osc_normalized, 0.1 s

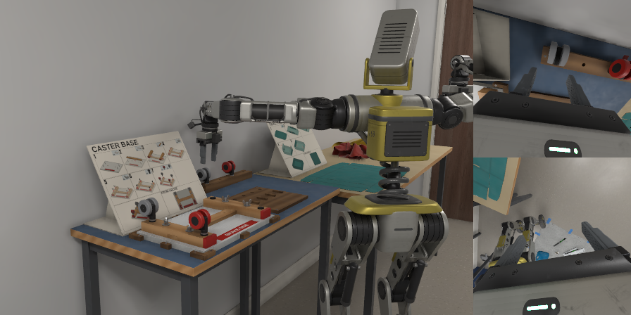R 292 -409 319, 0 0 -100, 0 -100 0, 110. L 387 585 136, 4 5 -100, 76 -65 0, 59. Base. Camera -1447 664 506, 98 -10 -19, -11 -99 0

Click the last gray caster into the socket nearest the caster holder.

[0.000, 0.000, 0.000, 0.000, 0.000, 0.000, -1.00, 0.049, 0.028, -0.090, 0.000, 0.000, 0.000, -0.08, 0.000, 0.000, 0.000]
